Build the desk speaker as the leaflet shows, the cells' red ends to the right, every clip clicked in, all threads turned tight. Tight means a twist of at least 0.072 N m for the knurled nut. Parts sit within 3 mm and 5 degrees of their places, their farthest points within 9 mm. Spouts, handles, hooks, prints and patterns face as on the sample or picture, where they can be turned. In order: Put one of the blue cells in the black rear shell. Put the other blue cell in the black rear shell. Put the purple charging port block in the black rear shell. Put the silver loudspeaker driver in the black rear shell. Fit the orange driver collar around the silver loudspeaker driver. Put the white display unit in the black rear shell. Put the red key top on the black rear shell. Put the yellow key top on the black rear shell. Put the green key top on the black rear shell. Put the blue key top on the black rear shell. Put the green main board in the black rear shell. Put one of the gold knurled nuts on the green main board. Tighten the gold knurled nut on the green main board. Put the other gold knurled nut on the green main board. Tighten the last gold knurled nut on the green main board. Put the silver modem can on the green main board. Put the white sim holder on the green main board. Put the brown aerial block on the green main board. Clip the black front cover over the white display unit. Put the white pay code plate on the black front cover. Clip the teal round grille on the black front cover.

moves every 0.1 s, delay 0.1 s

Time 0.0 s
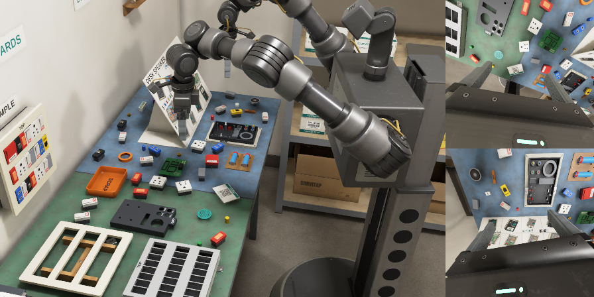C534 R510702677500600500500500400110e548606629 L478695562500600500500500600110e533625528

hold
R500498500 L500498500
R500495500e500495500 L500495500e500495500
R500489500e500489500 L500489500e500489499
R501484500e499483500 L500483500e499483499
R501479500e500479500 L501478500e500479500
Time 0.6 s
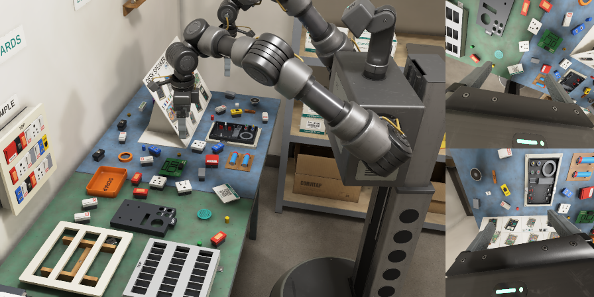C534 R510700677500600500500500400110e548604629 L478693562500600500500500600110e533623528

R500474500e501476500 L501474500e501476501
R500471500e503475500 L500472500e502475502
R500473500e502475500 L500474500e501476502
R500475500e501476500 L500475500e501476501
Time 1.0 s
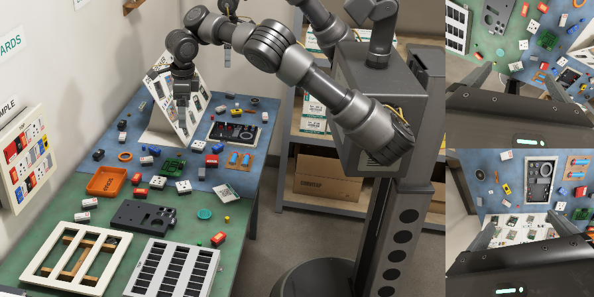C534 R510690677500600500500500400110e549595629 L478684562500600500500500600110e533614529

R500477499e500477500 L500476499e500477500
R500476499e500477500 L500476499e500477500
R500478500e500478500 L500479500e499478499
R500477500e500478500 L500478500e500478500
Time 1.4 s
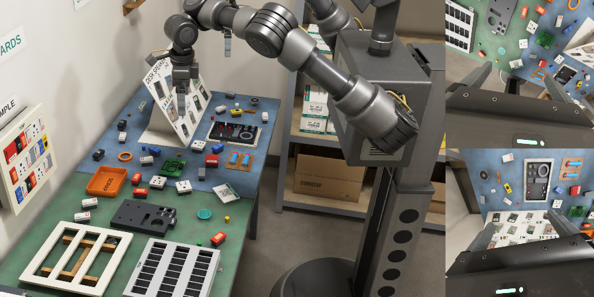C534 R510680677500600500500500400110e549586629 L478674562500600500500500600110e533605529

R501479500e500478500 L500479500e500478500
R501477500e500478500 L500477500e500477500
R500478500e499478500 L501478500e500478499
R500478500e500478500 L501477500e500478500
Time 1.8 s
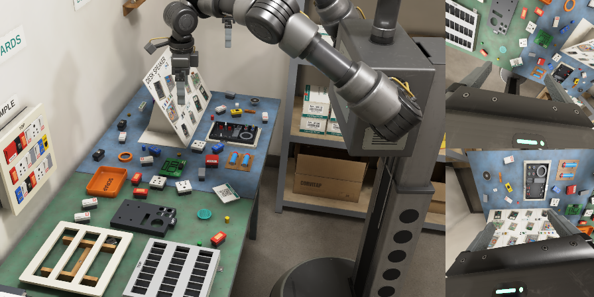C534 R510671677500600500500500400110e549577629 L478665562500600500500500600110e533596529

R500478500e500478500 L500478500e500478500
R500477500e500477500 L500478500e500478500
R500478500e500477500 L500478500e500477499
R500478500e500477500 L500477500e500477499
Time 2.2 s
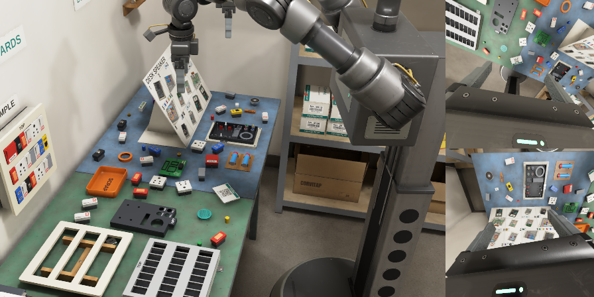C534 R510662677500600500500500400110e549568629 L478656562500600500500500600110e533587529

R501477500e500477500 L500477499e500477500
R500477500e500478500 L500477500e500478500
R500478499e500478500 L500479500e500478500
R500480499e499479500 L500480500e499479499
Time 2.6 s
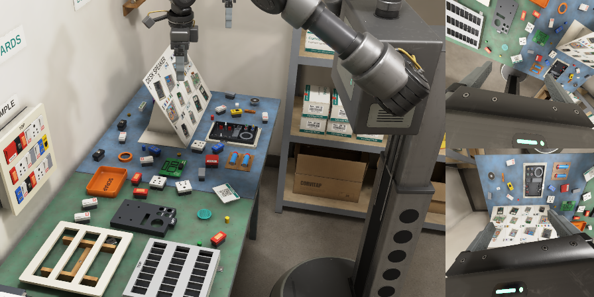C534 R510654677500600500500500400110e549559629 L478647562500600500500500600110e533578529

R500484500e497480500 L500484500e497480497
R500489500e497486500 L500488500e497486497
R500495500 Le499493498
hold
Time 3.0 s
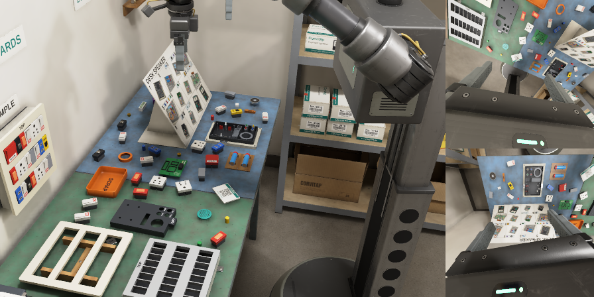C534 R510647677500600500500500400110e548551629 L478641562500600500500500600110e533570528

hold
hold
L501499500
hold
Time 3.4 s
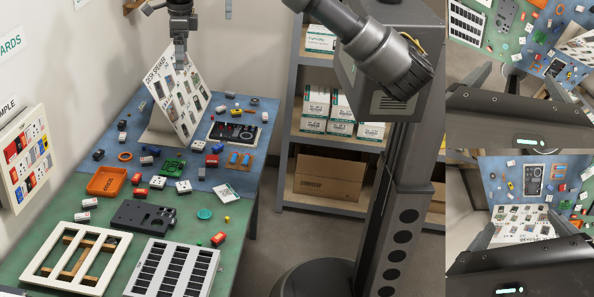C534 R510647677500600500500500400110e548551629 L478640562500600500500500600110e533570528

R503498500500500499460 L502501498500501500500
R509496500499500497460 L506504494500503500500
R521492501498499493460 L513510486500506500500
R535487501497498489460 L522517476500510500500
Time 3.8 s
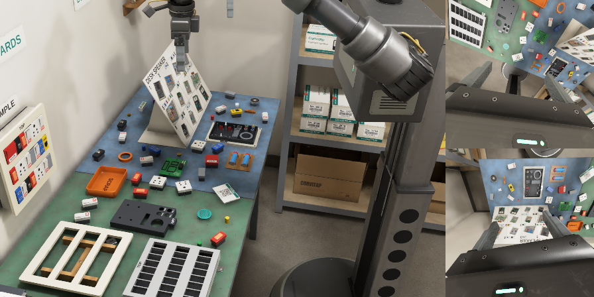C534 R512646677503600499500499400084e548551629 L479642561500600500503500600110e532570526

R547481501496498485460 L529523468500513500500
R556477501496499482471 L535527463500516500500
R561476501495499480500 L537530461501517500500e502503439
R562475502493499480500 L538531461501516499500
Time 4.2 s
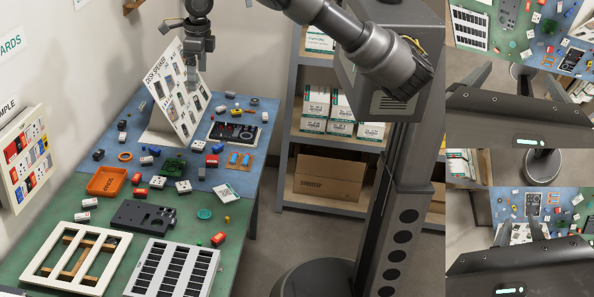C534 R531639678523597495502494400034e552548629 L491651549499600500521500598110e531569505

R562474503492499480500 L538531460500514499500
R560474502492500480500 L538530461499513499500
R560474501492501481500 L537530462500514500500
R560472500492502481500 L537531461500515500500
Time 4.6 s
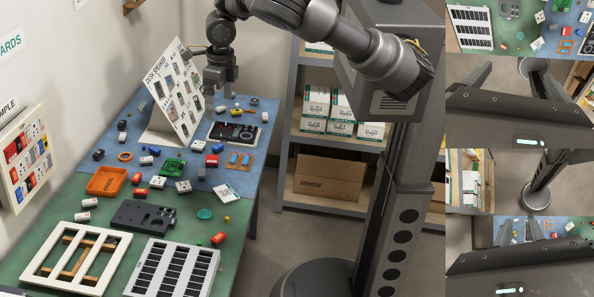C534 R555629679547587485499484401034e554546629 L505663533500600500540500592110e533572483

R560471498491504482500 L537531460500516499500e510514460
R558470496490507483500 L536530461499516499500
R554469493490510485500 L533527466500515499500
R547469488492513486500 L527522473500513500500
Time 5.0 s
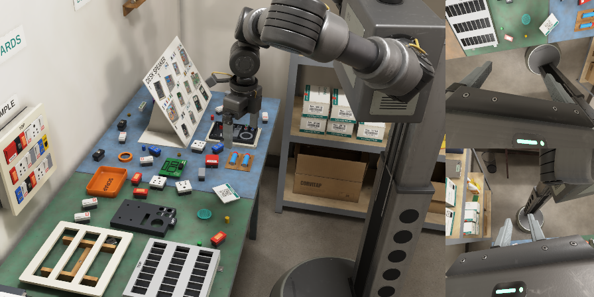C534 R578618678563572471488473405034e549551626 L520676518500600500559500581110e537578467

R538469483497515487500 L519515480500509500500
R527470478503515487500 L511509488499505500500
R517473474509514487500 L504505494499502499500
R509477473512512488500 L501502498500501499500
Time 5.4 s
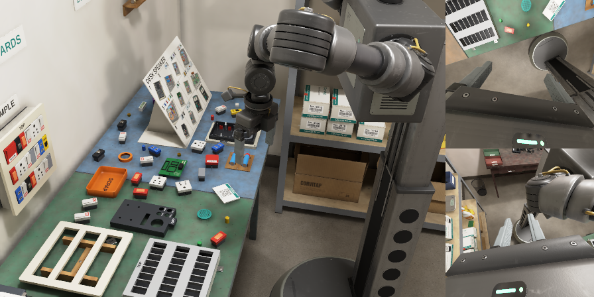C534 R593604669566561456462477410034e528576624 L527681511500600500568500574110e540584458

R503480474515511489500
R500482475516510490500
R499483476517510490500
R498485476517510491500
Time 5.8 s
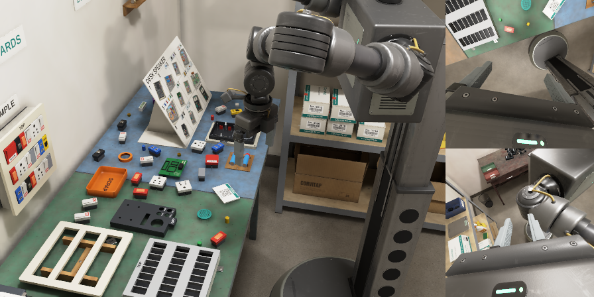C534 R594598660567562459449498414034e517602631 L527682510500600500568500573110e540584457

R495488477517509491500
R494491476517510491500
R493494476517510491500
R493497475517511491500
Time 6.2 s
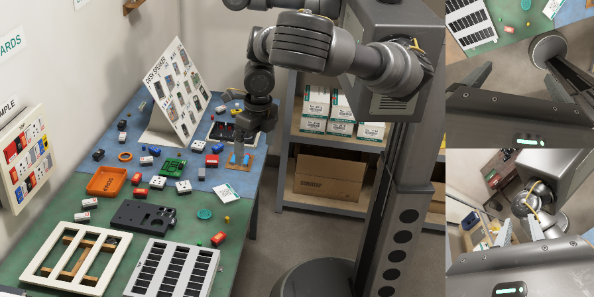C534 R592594650569564466440524424034e518627666 L527681511500600500568500574110e540584457

R493501475516510492500
R492507474516511492500
R491513474515511492500
R489520475515512491500
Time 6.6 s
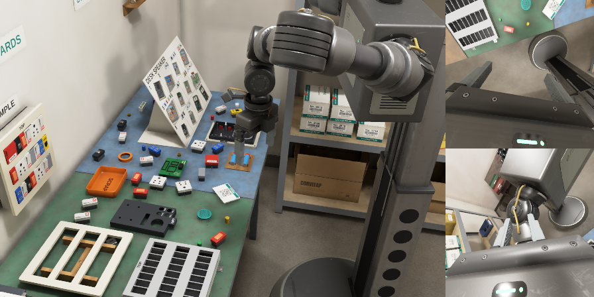C534 R589595640572564473435547440034e540620704 L527681511500600500568500574110e540584457

R489520479512511492500
R492513488
hold
hold
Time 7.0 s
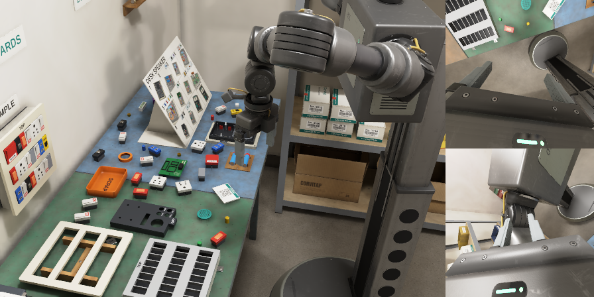C534 R585601634575561474435560454034e553607714 L527681510500600500568500574110e540584458

R501499500500501501500
hold
hold
hold
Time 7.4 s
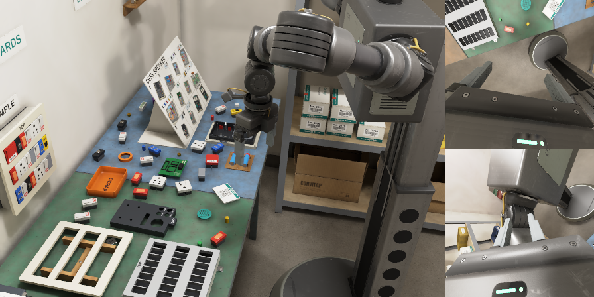C534 R586601634574562473434560455034e554607715 L527681511500600500568500574110e540584458

hold
hold
hold
R500500500
hold
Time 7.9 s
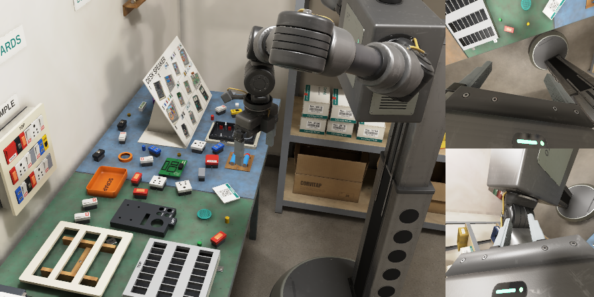C534 R585601634574562473434560455034e554607714 L527681511500600500568500574110e540584458

hold
R494517490506504496500
R487536482511507492500
R482549479513509493500
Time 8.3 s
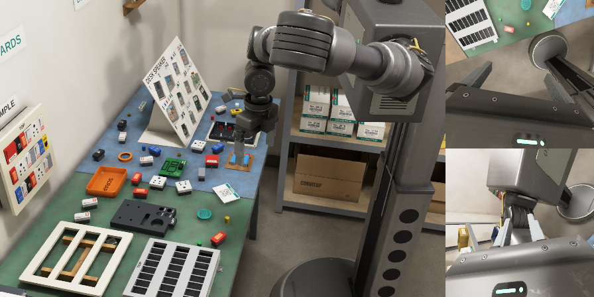C534 R584605632575560473435564460034e553605713 L527681511500600500568500574110e540584458

R479552480513508496500
R476555483512507500500
R475557485511507503500
R474556488511506506500e478497478
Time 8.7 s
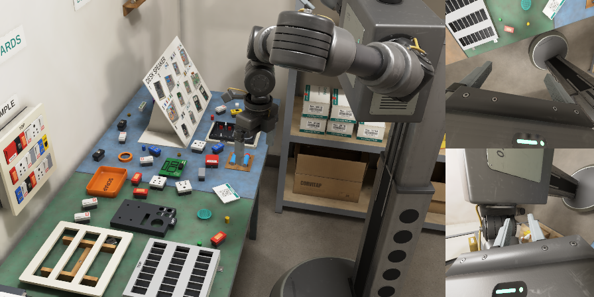C534 R577623625577559475436573476034e547603708 L527681511500600500568500574110e540584458

R473557489510506508500
R471556490509505510500
R471557491509505511500e482500478
R469557492509504512500e483497479
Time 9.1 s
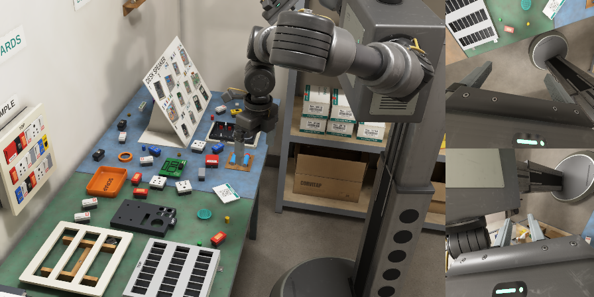C534 R567645620570568478429570491034e538604699 L527681511500600500568500574110e540584458

R469556492508504513500e485495479
R469556493507504514500e485502479 L500500500
R469556494507505514500e485508479
R468556494507504515500e484508478
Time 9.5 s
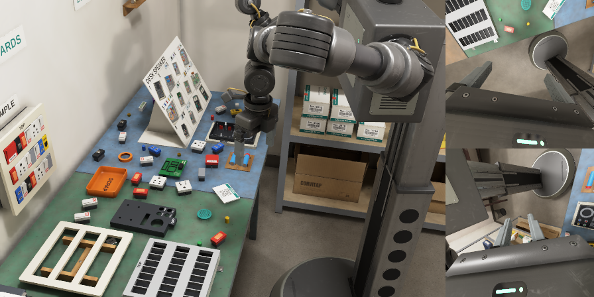C534 R555667617557581483418558502034e532604691 L527681511500600500568500574110e540584458

R467556494507504515500e484509476
R467556494506504515500
R468556495506504515500
R468557495505504515500
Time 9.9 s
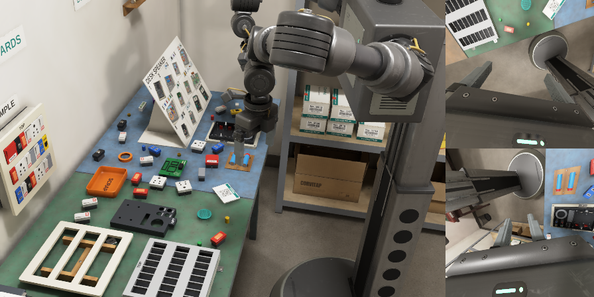C534 R542689615540591488410541511034e526609682 L527681511500600500568500574110e540584458

R469556495505504515500
R470557495505504515500
R472556495505504514500e491532478 Le500499500
R473557495504503513500e493533478
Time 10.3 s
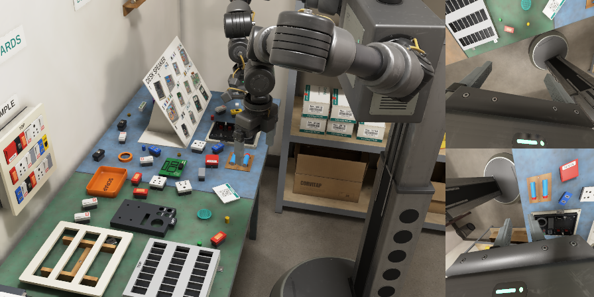C534 R530711613522597494404523518034e521621674 L527681511500600500568500574110e540584458

R474558495504503513500e496538481
R478556496503503511500e500543485
R483552497502503509500
R488543499501502506500
